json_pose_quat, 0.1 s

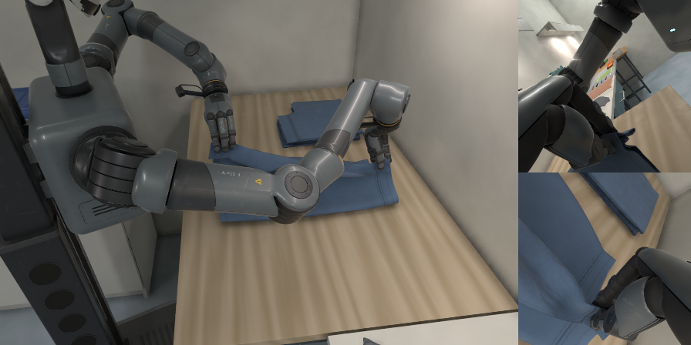R 718 -141 106, 9 -27 -96, 36 91 -22, 1, tips 17 33 125, 24 50 125, 6 51 125, -13 48 121. L 326 -3 202, -9 -44 -89, 19 87 -45, 0, tips 14 -36 123, 24 -50 125, 6 -51 125, -13 -48 121. Base. Camera 76 -790 705, 33 74 -58, 90 -44 -4
{"right": {"position": [0.718, -0.141, 0.106], "rotation": [0.070, 0.176, 0.974, -0.126], "gripper": 0.001, "thumb": [0.017, 0.033, 0.125], "index": [0.024, 0.050, 0.125], "middle": [0.006, 0.051, 0.125], "ring": [-0.013, 0.048, 0.121]}, "left": {"position": [0.326, -0.003, 0.202], "rotation": [0.022, -0.102, -0.967, 0.232], "gripper": 0.000, "thumb": [0.014, -0.036, 0.123], "index": [0.024, -0.050, 0.125], "middle": [0.006, -0.051, 0.125], "ring": [-0.013, -0.048, 0.121]}, "base": [0.000, 0.000, 0.000]}

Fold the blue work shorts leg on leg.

{"right": {"position": [0.721, -0.132, 0.099], "rotation": [0.078, 0.175, 0.971, -0.143], "gripper": 0.000, "thumb": [0.021, 0.065, 0.111], "index": [0.022, 0.033, 0.117], "middle": [0.006, 0.042, 0.120], "ring": [-0.012, 0.048, 0.120]}, "left": {"position": [0.330, 0.013, 0.185], "rotation": [0.025, -0.106, -0.966, 0.236], "thumb": [0.020, -0.064, 0.111], "index": [0.022, -0.032, 0.116], "middle": [0.006, -0.042, 0.120], "ring": [-0.012, -0.048, 0.120]}}
